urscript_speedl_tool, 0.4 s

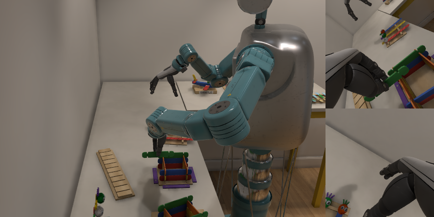R 17 556 1464, 0 100 0, -96 0 28, 96, tips 15 -12 123, 21 106 124, 4 106 125. L -4 636 1062, -2 100 8, 15 8 -99, 0, tips 15 -40 124, 23 -53 126, 6 -54 126. Base. Camera 1508, 1 40 92, 100 -2 0

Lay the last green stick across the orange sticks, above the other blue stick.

speedl(in_tool([0.000, 0.000, 0.000, 0.00, 0.00, 0.00]), a=5) # right
rq_move(0) # right
set_thumb([0.000, 0.000, 0.000]) # right
set_index([0.000, 0.000, 0.000]) # right
set_middle([0.000, 0.000, 0.000]) # right
speedl(in_tool([0.131, 0.083, 0.022, -0.01, 0.01, 0.11]), a=5) # left
rq_move(255) # left
set_thumb([0.000, 0.000, 0.000]) # left
set_index([0.000, 0.000, 0.000]) # left
set_middle([0.000, 0.000, 0.000]) # left
set_base([0.000, 0.000, 0.000])
